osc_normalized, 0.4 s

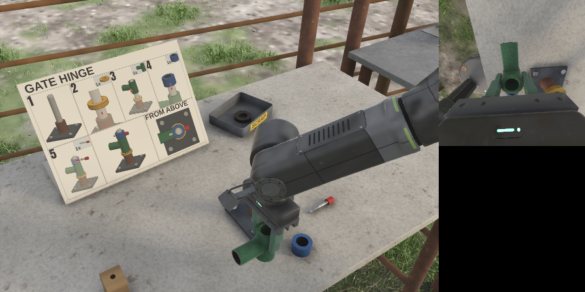R 556 120 98, 0 0 -100, 90 -44 0, 42. Camera 363 615 742, 40 -67 -62, -86 -52 0

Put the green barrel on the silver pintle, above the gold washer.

[0.093, -0.166, 0.533, 0.000, 0.000, 0.000, 0.42]
